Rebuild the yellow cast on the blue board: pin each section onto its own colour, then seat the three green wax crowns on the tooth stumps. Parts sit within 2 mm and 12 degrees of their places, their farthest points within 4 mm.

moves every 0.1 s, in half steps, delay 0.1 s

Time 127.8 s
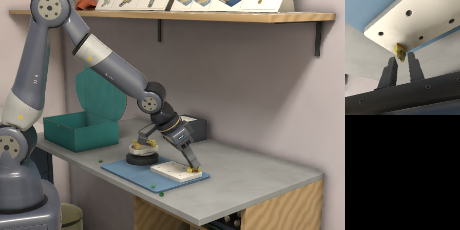C513 R516610581551585515467503594022e426502568

R500508500
hold
R499500499
R499500499500500500494
hold
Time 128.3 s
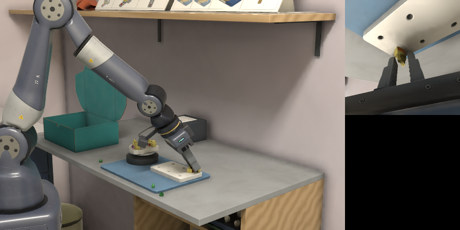C513 R516611581551585515467503594019e427503568

R499498499500500500494
R499498499500500500494
hold
R500500500
R500500500500500500495
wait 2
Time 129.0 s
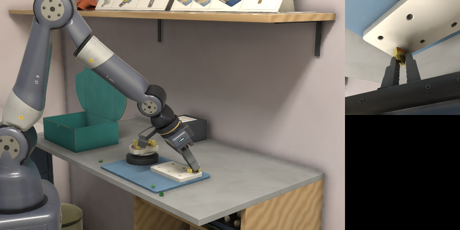C513 R516611581551585515467503594014e427503568

R499488499500500500504
R496474502
R481458518500498500500
R462448536500494500500
R445448553501492501500
R434458564501490501500
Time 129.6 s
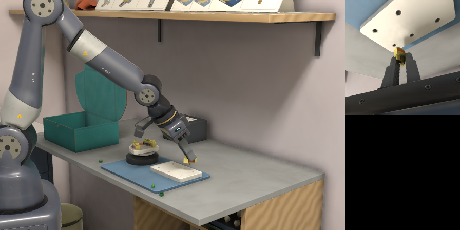C513 R510602586551585516465503594014e414499568

R429470570501488501500
R427480572501488501500
R426484573501488501500
R426488573501490501500
R423492574501490501500
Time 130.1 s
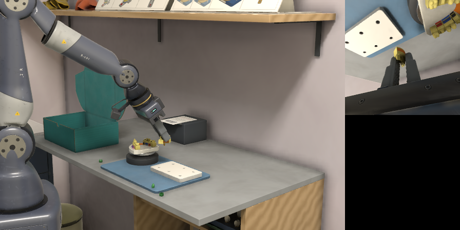C513 R491595605548585522456502590014e398497567

R426496571503488500500
R435502563503490500500
R449506551501492501500
R470514530
R491518510
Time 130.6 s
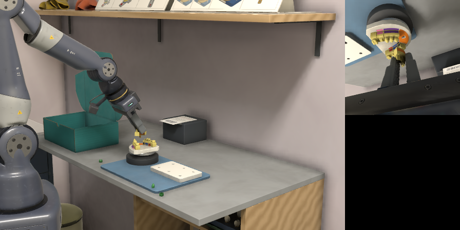C513 R474595622546585527449501586014e394497565

R500514500
hold
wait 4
R501500499
hold
hold
